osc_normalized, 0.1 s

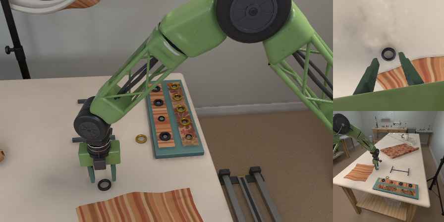R 844 284 31, 0 0 -100, -81 -58 0, 52. Base. Camera 419 741 784, 34 -70 -62, -88 -47 4

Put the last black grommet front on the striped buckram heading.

[-0.003, 0.001, -0.016, 0.000, 0.000, 0.000, 0.01, 0.000, 0.000, 0.000]
